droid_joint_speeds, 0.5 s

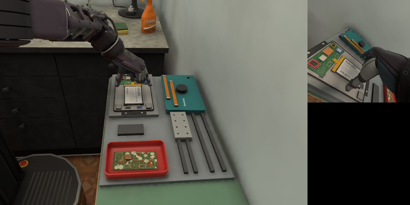R joints 104 33 -117 111 53 -64 93, 531 -78 943, 1 -1 -100, 100 -2 1, 60, tips 12 -10 103, 13 88 104, 5 37 65, -8 34 56, -18 33 50. Torso joints 652. Base. Camera 520 -646 1317, 10 78 -61, 99 -9 5

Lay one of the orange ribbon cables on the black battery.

[-0.09, -0.28, 0.07, -0.44, 0.11, 0.08, -0.12, 0.62, 0.002, 0.041, -0.024, 0.000, -0.044, -0.025, 0.000, 0.000, 0.000, 0.000, 0.000, 0.000, 0.000, 0.000, 0.000, 0.000, 0.000, 0.000, 0.000]
